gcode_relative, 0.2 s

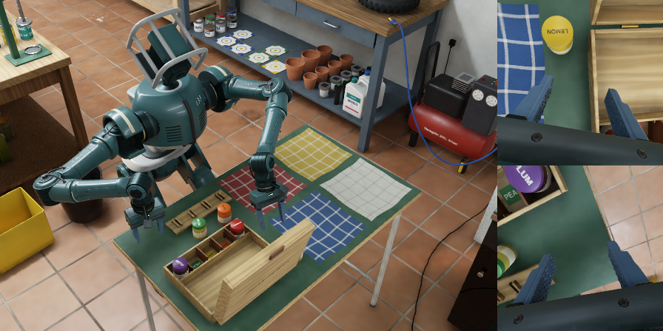R 376 -354 138, -1 0 -100, -20 -98 0, 66. L 591 -19 119, 37 -10 -92, -27 -96 0, 66. Base. Camera 1367 -840 1333, -56 51 -65, 68 73 0

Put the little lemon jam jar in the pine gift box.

T2 G91 G1 X25.6 Y14.7 Z-1.0 A-0.7 B-0.7 C-0.1 S65.7
